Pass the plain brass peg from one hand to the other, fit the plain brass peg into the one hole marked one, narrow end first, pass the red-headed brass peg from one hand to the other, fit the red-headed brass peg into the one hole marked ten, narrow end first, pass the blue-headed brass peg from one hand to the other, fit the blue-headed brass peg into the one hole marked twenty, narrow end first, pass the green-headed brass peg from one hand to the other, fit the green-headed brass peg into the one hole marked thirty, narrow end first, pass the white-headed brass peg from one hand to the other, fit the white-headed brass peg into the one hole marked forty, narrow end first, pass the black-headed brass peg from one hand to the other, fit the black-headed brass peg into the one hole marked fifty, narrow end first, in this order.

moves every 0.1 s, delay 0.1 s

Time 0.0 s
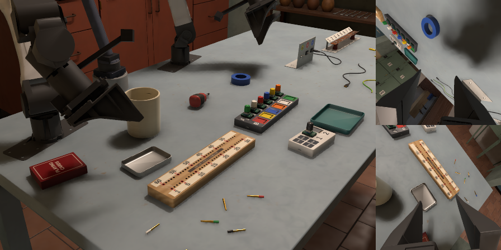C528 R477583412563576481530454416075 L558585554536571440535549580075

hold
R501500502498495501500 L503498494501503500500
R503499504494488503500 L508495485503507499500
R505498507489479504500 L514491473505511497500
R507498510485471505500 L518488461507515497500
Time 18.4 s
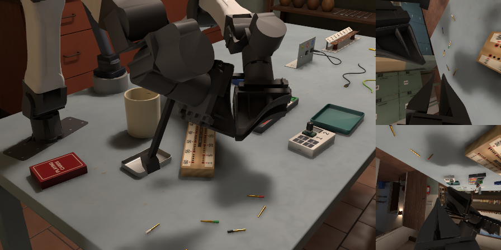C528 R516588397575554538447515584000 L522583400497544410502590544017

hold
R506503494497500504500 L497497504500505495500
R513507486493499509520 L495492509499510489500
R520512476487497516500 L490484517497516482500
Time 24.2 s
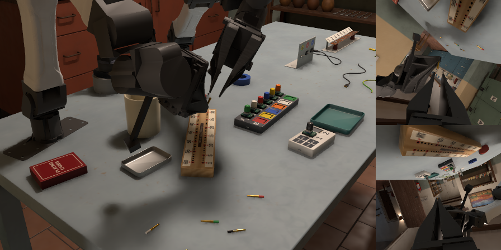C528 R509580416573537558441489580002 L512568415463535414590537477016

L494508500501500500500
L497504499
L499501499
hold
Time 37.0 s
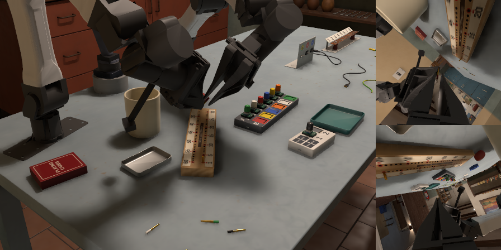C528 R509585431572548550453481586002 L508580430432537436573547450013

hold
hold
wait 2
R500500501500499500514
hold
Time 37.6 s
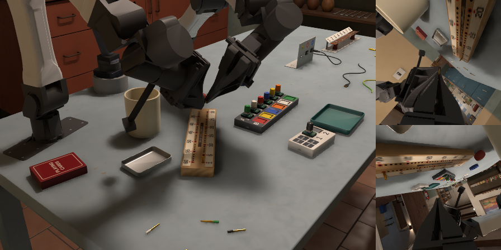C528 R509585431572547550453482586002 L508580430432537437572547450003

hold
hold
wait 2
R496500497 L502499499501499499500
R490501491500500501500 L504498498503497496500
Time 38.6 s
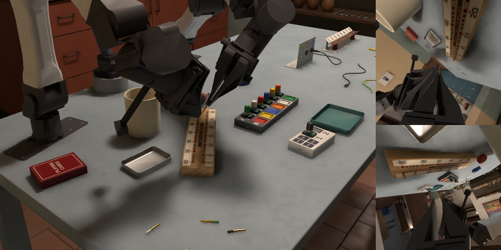C528 R506586422570555547455483587020 L509583428445551434583542463003

R506511445489499517500 L497521492514478476500
R503512450490498517500 L499517496512478476500
R499511458492497516500 L500515499509481478500
R497510465493497513500 L500516501507484481500
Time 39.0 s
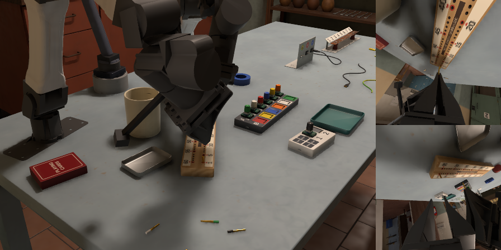C528 R508590402556574539457486589026 L508590426483575436598518494003

R496508475495497510500 L500517501504489487500
R496506483497498507500 L500515500502494493500
R497503490 L500511499
R499502496499499502500 L500504499
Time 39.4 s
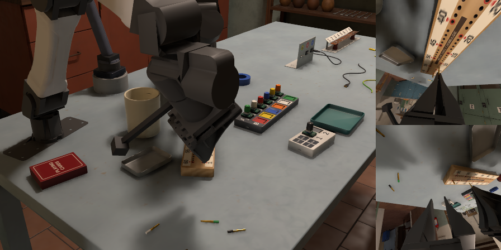C528 R507593393545582536456486589026 L508597427503579439600502507003

hold
hold
hold
L501499500500502499500
L502500500501503498500
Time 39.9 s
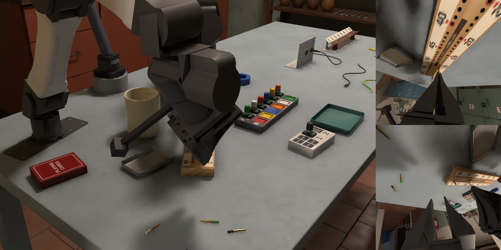C528 R507593393544582536456486588026 L508598427503579439600502507003

L501499500501503498500
hold
hold
hold
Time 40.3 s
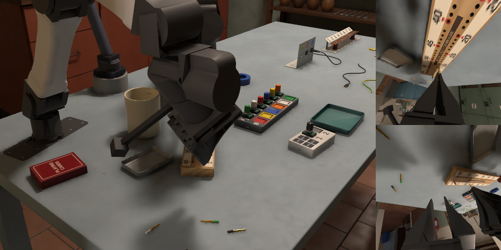C528 R507593393544582536456486588026 L508597426502580440600500504003

L500504501
L500505501
L500505501
L500502500
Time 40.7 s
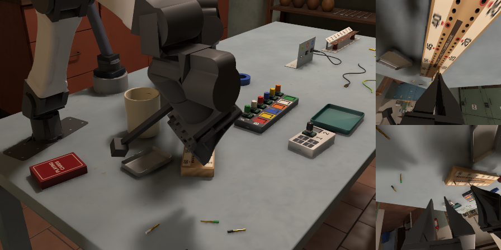C528 R507593393544582536456486588026 L508599427502580440600500504003

L500502500
L500503500
L501504501
L501503501
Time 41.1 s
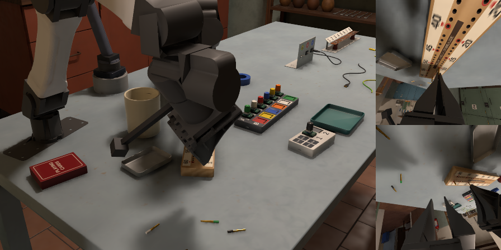C528 R507593393544582536456486588026 L508600427502580440600500504003

L500503502
L501502502
hold
hold
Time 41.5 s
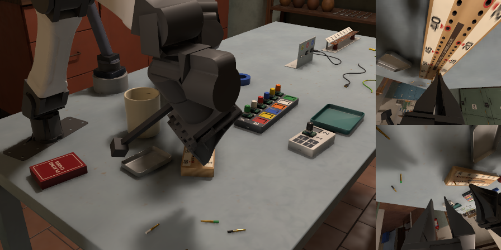C528 R507593393544582536456486588026 L508601427502580440600500504003

R498503488497500503500 L500502501502500500500
R497506476493499505500 L500505501
R495510461487498508500 L501507500502500500500
R492513450484497511500 L501508501503500500500
R489515443482497513500 L500512506505500500500
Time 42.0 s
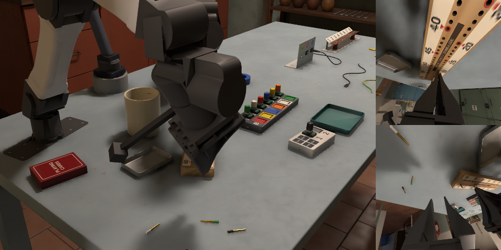C528 R506594387541586531456489589026 L508602427502580440600500504003

R486516442482496514500 L500515513508500500500
R485517450485496513500 L500519519510500500500
R486519461489497511500 L499524525513500501500
R491520477494499507500 L499525526514500501500
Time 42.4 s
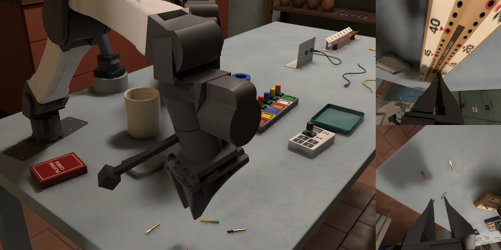C528 R502601364523597509452503588026 L508603427502581442600500504003

R495518490497499504500
R498512497
L499521523512500500500
L500513516508500500500
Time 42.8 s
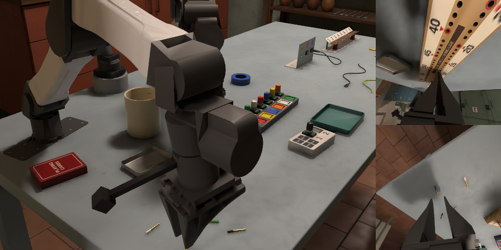C528 R499607358516599504450505587026 L508604427502582443600501504003

R500501499500500500500 L501506508504500500500
L500501503502500499500
L501498500500500499500
L502498499
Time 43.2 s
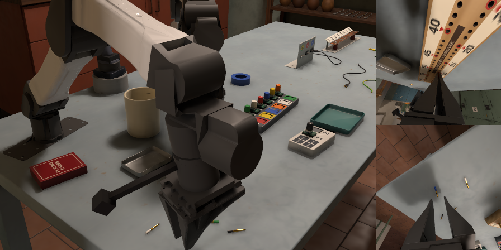C528 R499607358516599504450505587026 L508603426502581442600500504003

hold
hold
R500506500500500500490 L501499499499500499510
R500511499 L501499499
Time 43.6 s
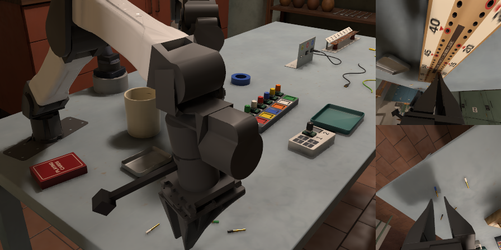C528 R499607358516599504450505587026 L508603426502581442600500504003

R500513499
R501511500
hold
R499503500500500500484 L501497500
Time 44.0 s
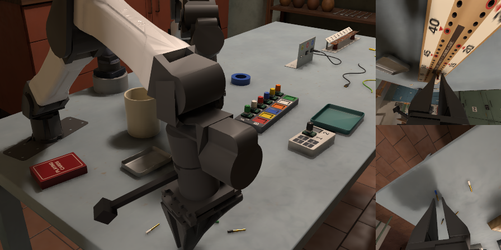C528 R499611358516599504450505587015 L508603426502581442600500504013

L501492499
R500504500 L501486499499501499500
L503483497498505493500
R500502500 L504486495497510487500
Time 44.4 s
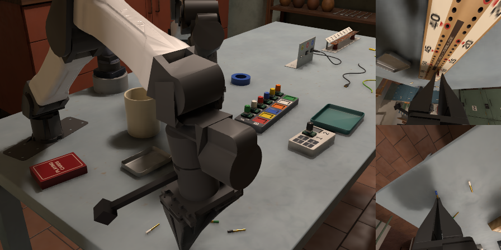C528 R499611358517599503450505587001 L508601426503581441600500504013

R501493501 L508492492497514480500
R504485505501502500500 L508496490496516476504
R511481517504507499500 L508498489496517474500
R520481532508513497500 L508498489496517474500
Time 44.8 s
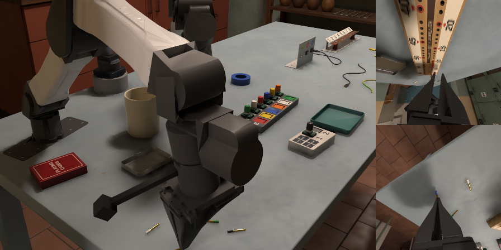C528 R500608358517599504451505587001 L510597423511577437597477488017

R528485545511518496500 L507497490497517473500
R531488552512520497500 L506496492498517472500
R532489557513520498500 L505493493499516471500
R531488558514520499500 L504492494500515471500
